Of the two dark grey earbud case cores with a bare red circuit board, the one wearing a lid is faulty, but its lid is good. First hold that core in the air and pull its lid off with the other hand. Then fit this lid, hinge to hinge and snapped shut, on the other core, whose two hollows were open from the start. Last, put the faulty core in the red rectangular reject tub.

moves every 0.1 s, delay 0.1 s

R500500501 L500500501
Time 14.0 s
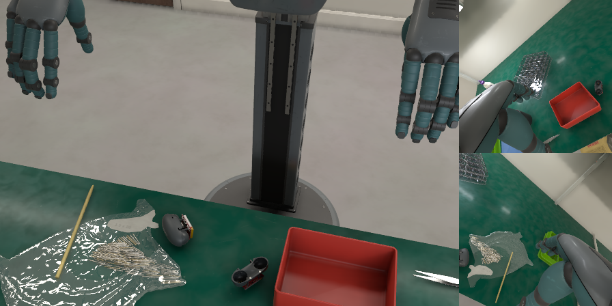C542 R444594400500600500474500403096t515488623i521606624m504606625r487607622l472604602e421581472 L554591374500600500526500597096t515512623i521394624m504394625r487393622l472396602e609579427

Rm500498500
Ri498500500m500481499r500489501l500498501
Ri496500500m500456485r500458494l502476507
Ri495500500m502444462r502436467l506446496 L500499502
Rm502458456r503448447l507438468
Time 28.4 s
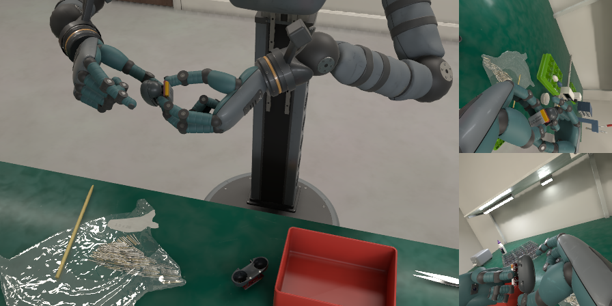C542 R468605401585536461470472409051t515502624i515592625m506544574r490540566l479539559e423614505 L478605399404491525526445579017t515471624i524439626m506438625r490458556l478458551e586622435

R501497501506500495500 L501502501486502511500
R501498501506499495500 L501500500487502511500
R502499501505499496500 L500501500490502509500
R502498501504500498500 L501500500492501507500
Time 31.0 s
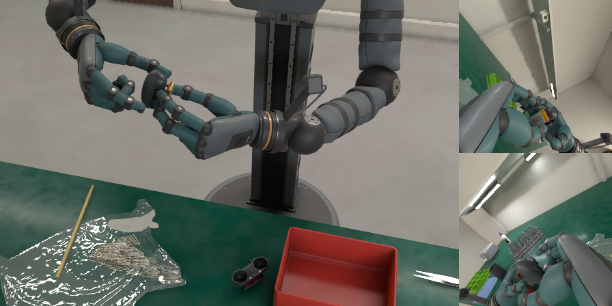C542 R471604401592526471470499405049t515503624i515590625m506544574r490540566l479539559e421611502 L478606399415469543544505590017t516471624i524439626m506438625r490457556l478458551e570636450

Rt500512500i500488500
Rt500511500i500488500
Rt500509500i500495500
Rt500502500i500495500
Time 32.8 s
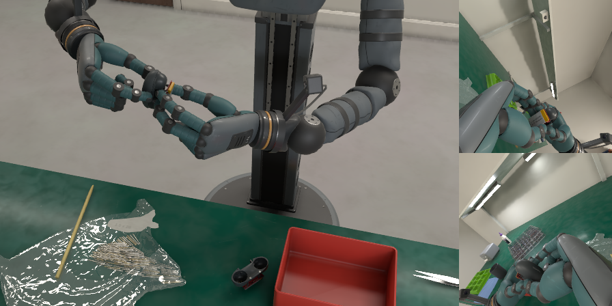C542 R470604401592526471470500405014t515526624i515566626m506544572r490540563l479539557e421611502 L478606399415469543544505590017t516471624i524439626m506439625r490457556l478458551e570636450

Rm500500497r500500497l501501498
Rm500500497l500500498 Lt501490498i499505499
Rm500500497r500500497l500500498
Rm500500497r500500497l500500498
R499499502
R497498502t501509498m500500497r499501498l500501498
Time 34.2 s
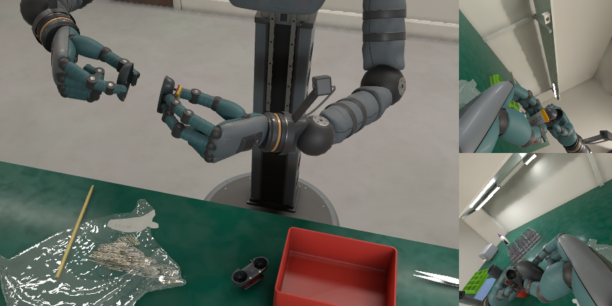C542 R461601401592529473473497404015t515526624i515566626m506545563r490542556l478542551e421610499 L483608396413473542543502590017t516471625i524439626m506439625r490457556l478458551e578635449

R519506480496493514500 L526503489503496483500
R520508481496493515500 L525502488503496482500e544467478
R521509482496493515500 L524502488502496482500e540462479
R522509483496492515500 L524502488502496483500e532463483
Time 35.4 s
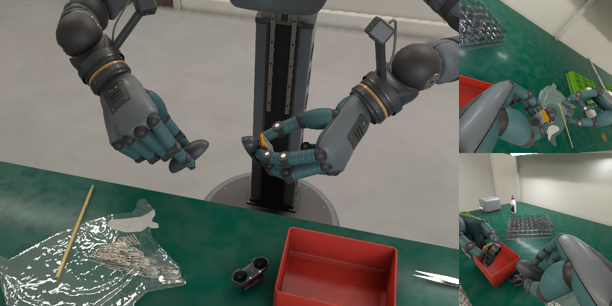C542 R487617377558581492518477404015t515526624i515566626m506545563r490542556l478542551e436606463 L515614378413543524510468594017t516471625i524439626m506439625r490457556l478458551e610599433

R520515487496493515500 L521502488502496482500
R519516488496492515500 L520502488502496482500
R519516488496492515500 L520502487503496482500
R519517488495493515500 L520502487503496482500
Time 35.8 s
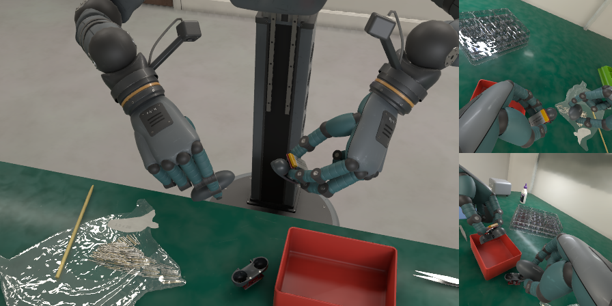C542 R495625370539592493535478409015t515526624i515566626m506545563r490542556l478542551e445603454 L526616371427565521494463593017t516471625i524439626m506439625r490457556l478458551e607593428

R518519489495493515500 L520503487502496482500
R517520491496493515500 L520503487502496482500t500490497
R516521491496492515500 L520502487502495482500
R515523492496492515500 L519502487502495482500
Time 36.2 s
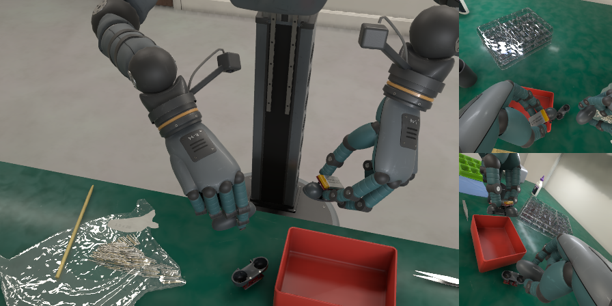C542 R503636364514598490552484416015t515526624i515566626m506545563r490542556l478542551e455601448 L537619364448583519475464590017t515471624i524439626m506438625r490457556l478458551e602588424

R512525494496493514500 L519503487503496482500
R509525496497494512500 L519503487503496482500
R506522499498497507500 L519503487502496482500
R503517500 L519503487502496483500
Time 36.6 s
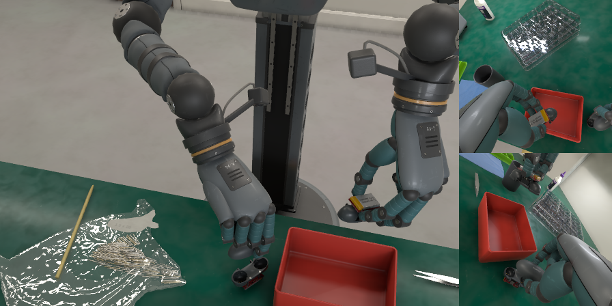C542 R507646361498599487561491421015t515526624i515566626m506545563r490542556l478542551e463602445 L546620358469593521462468587017t515471624i524439626m506438625r490457556l478458551e594583419

R500511501 L515503490502496486500
R500506502 L510502493501497490500
R500503503 L505500497500499495500
hold
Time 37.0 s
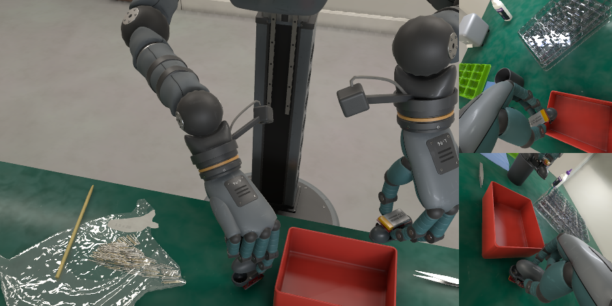C542 R507650361498599486561490421015t515526624i515566626m506545563r490542556l478542551e464603446 L552622353485596522452474584017t515471624i524439626m506438625r490457556l478458551e589581417

hold
hold
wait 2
R498498502 L498500503
hold
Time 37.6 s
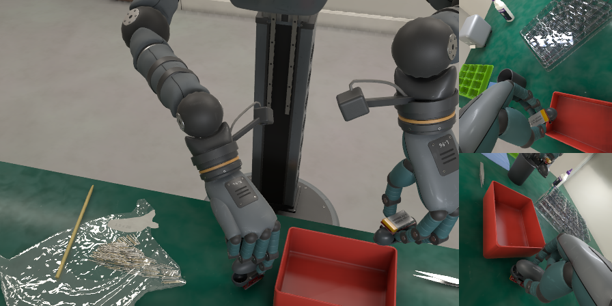C542 R507650361498599486561490421015t515526624i515566626m506545563r490542556l478542551e464604446 L552622353485597522452474584017t515471624i524439626m506438625r490457556l478458551e589581417

hold
R499499503
hold
hold
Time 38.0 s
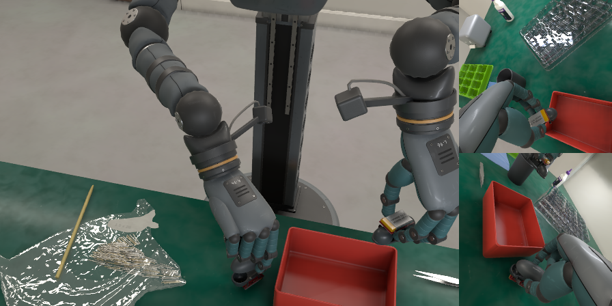C542 R507650361498599486561490421015t515526624i515566626m506545563r490542556l478542551e463604446 L552622353485596522452474584017t515471624i524439626m506438625r490457556l478458551e589581417

R499503502500499500500
R499507503500499499500
R500507503
R499505502
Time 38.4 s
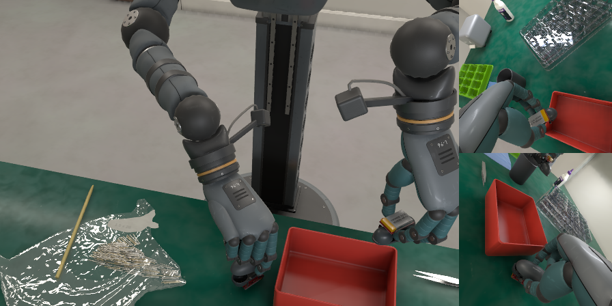C542 R507653361499599486562490422015t515526624i515566626m506545563r490542556l478542551e464605446 L552622353485596522452474584017t515471624i524439626m506438625r490457556l478458551e589581417

R500503502
R500502503
R500501503 Lt502491498i500505499m499504498
R500500503
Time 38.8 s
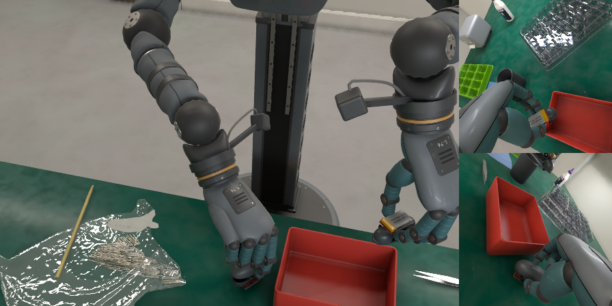C542 R507654361499599486562490422015t515526624i515566626m506545563r490542556l478542551e464605446 L552622353485596522452474584017t515471624i524439626m506438625r490457556l478458551e589581417

R500499502501501498500
R499499502503502495500
R498500501505502493500
R498501501505503493500
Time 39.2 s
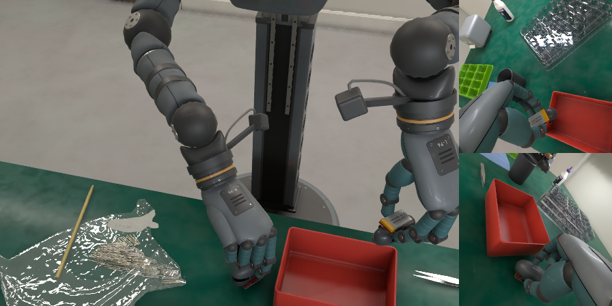C542 R507654361505599491559490420015t515526624i515566626m506545563r490542556l478542551e465605446 L552622353485596522452474584017t516471624i524439626m506439625r490457556l478458551e589581417

R499500502503502495500
R499500502501501498500
R499500502 L499499502
Rt500508498r500501500
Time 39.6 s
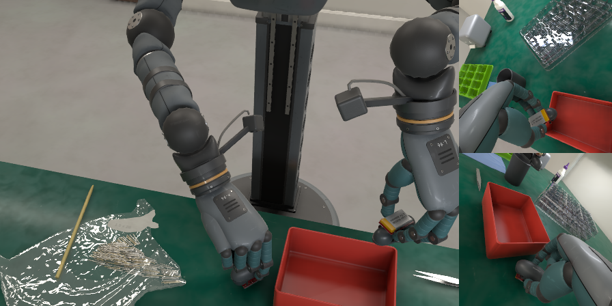C542 R507655361509599494557489419015t515526624i515566626m506545563r490542556l478542551e466605446 L552622353485596522452474584017t516471624i524439626m506439625r490457556l478458551e589581417

hold
hold
R499500502501499499500
hold
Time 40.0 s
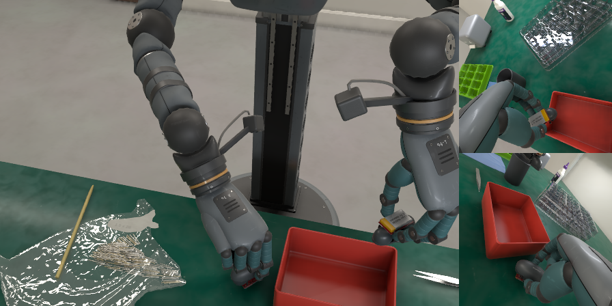C542 R507655361510599494557490419015t515526624i515566626m506545563r490543556l478542551e467605446 L552622353485596522452474584017t516471624i524439626m506439625r490457556l478458551e589581417

R500500503
R499501503
R499502502
hold
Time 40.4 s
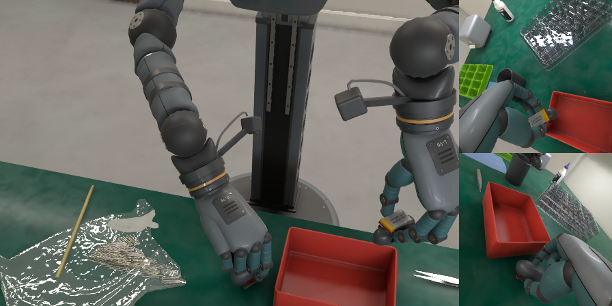C542 R507656361510599495558490419015t515526624i515566626m506545563r490543556l478542551e467605445 L552622353485597522452474584017t516471624i524439626m506439625r490457556l478458551e589581417

R499501503
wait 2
Rt500504499i501495499
R499500503t500499500i500499500
R499498503i500501500 Lt500491498i499506498m500503499
R499496503t500499500i500502500 L498500502
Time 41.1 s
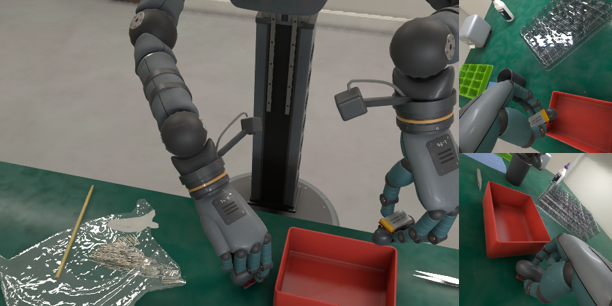C542 R507656361510599495558490419017t515524624i515567626m506545563r490543556l478542551e467605445 L552622353485596522452474584017t516471624i524439626m506439625r490457556l478458551e589581417

R499487503t500498500i500502500 L488504505
R497477503t500497500i500503500 L477509508499500500500e488504497
R491467505t500497500i500504500m500500501e485486498 L469518511498499500500e486507497
R484459508t500499500m500499505r500500503l500499501 L466527511498499501500
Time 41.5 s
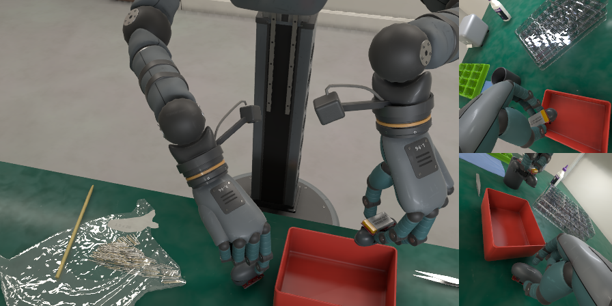C542 R505647362510599494558490419021t515522624i515570626m506545563r490543556l478542551e462602445 L544627356485597520452475584017t515471624i524440626m506439625r490457556l478458551e585583416

R474458512m500498507r500499504l501498505 L473536509498500501500
R468462514m500498508r500496505l500498504 L483541507498500501500
R466470515m500500506r500498506l501498506 L492542504
R467478515m500501504r500500504 L498538502
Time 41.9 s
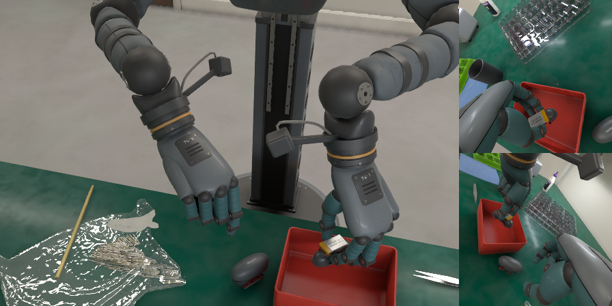C542 R492630367510599494558489419021t515522624i515572626m506543572r490540562l478540555e449597449 L535645358484597518452476584017t515471624i524440626m506439625r490457556l478458551e581592417

R473486512m500500502r500501503l501499504 L500530501
R481491508501499500500m500500502r500500502 L500523502
R491496505 L500516502
Rr500499501 L501509501
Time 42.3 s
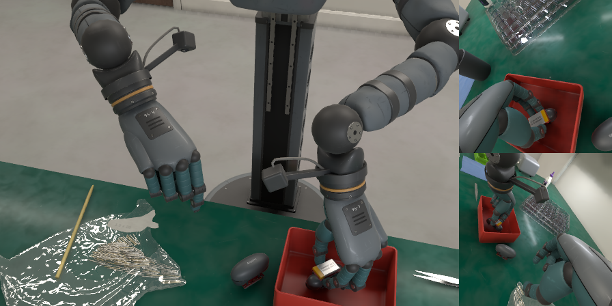C542 R483626370510599495558490419021t515522624i515573626m507543574r490541565l479539559e443596452 L535656358484597518452476584017t515471624i524440626m506439625r490457556l478458551e580597418

L501503501
R500500501
hold
Lt502490497
hold
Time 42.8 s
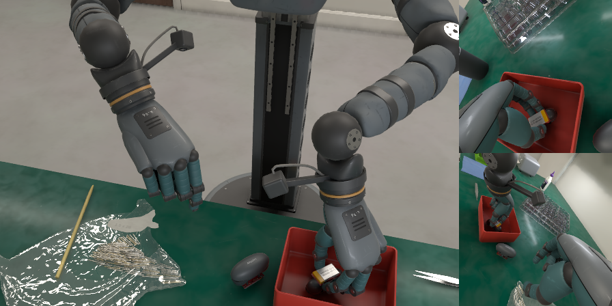C542 R483626370510599495558490419021t515522624i515573626m507543574r490540566l479539559e443596452 L535657358484597518452476584017t515471624i524440626m506439625r490457556l478458551e580598418

hold
L501499501
R501500501 L501498501
hold
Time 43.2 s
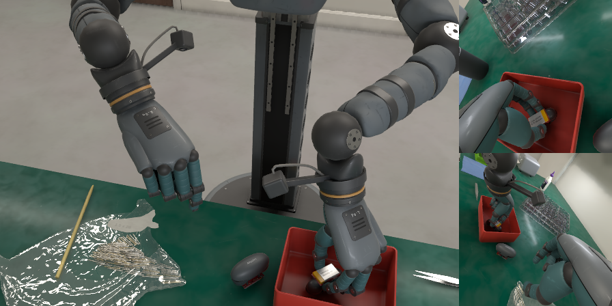C542 R483626370510599495558490419021t515522624i515573626m507543574r490540566l479539559e443596452 L535657358484597518452476584017t515471624i525439626m506438625r490457556l478458551e580598418

hold
hold
Lt501495499i499503499m500501499
L500498502t499500500i500501500m500501500
L500497502t500501500i500499500m500499500
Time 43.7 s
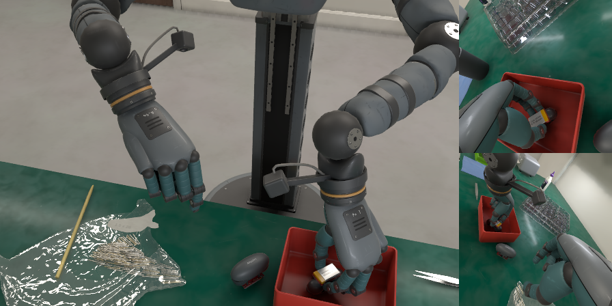C542 R484626370510599495558490419021t515522624i515573626m507543574r490540566l479539559e443596452 L535656358484597518452476584018t515472624i524439626m506438625r490457556l478458551e580597418

L501495501t500502500i500498500m500498500
L501489501t501502500i500497500m500497500e499492497
L500481501t500502500i500497500m500497500
L500469501t500508500i500489499m500492500r500502504l500501503
